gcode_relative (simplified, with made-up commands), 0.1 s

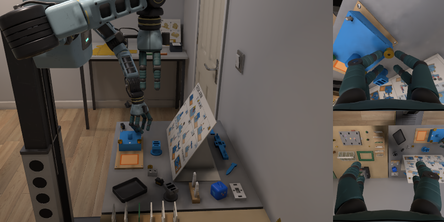R 342 -337 1292, 0 0 -100, 0 100 0, 112, tips 19 -66 131, 19 66 131, -19 66 131, -19 -66 131. L 312 134 867, 12 -12 -98, 71 71 0, 23, tips 18 20 131, 19 -19 131, -19 -19 131, -19 19 131. Base. Camera 330 -1145 1572, 7 90 -43, 100 -7 2

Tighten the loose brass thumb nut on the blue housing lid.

T2 G91 G1 X0.0 Y0.0 Z0.0 A0.0 B0.0 C0.0 S23.1
